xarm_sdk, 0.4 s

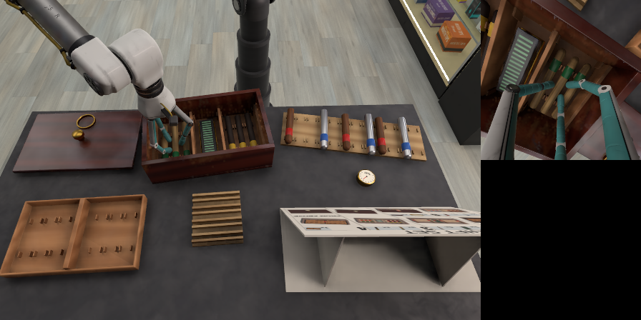R 278 -462 892, 1 1 -100, -41 -91 -2, 27, tips 0 -22 200, 17 9 199, -16 9 199. Base. Camera 775 -543 1541, -45 27 -85, 54 84 -2
arm.set_servo_cartesian([277.9, -462.0, 891.6, -179.0, -0.3, -24.1])
arm.set_gripper_position(131)
arm.move_thumb(0.0, -22.0, 199.6)
arm.move_index(16.9, 9.5, 198.9)
arm.move_middle(-15.8, 9.2, 199.0)
base.move(0.0, 0.0, 0.0)

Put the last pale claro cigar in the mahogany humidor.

arm.set_servo_cartesian([277.8, -462.2, 900.4, -179.0, -0.3, -24.1])
arm.set_gripper_position(146)
arm.move_thumb(0.0, -23.0, 199.6)
arm.move_index(17.4, 9.8, 199.0)
arm.move_middle(-17.6, 11.4, 198.9)
base.move(0.0, -0.1, 0.0)
